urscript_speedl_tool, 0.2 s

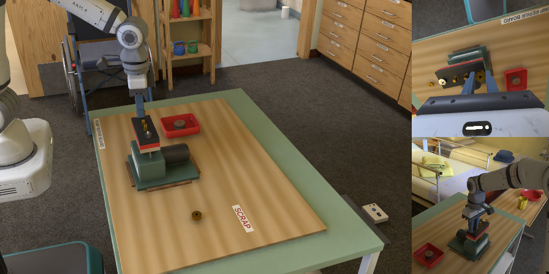R -185 559 1009, 0 100 0, -17 0 99, 23. Base. Camera 746, 0 54 84, 100 0 0

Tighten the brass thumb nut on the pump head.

speedl(in_tool([0.000, 0.001, 0.000, 0.05, 0.00, 2.03]), a=5)
rq_move(255)
set_base([0.000, 0.000, 0.00])
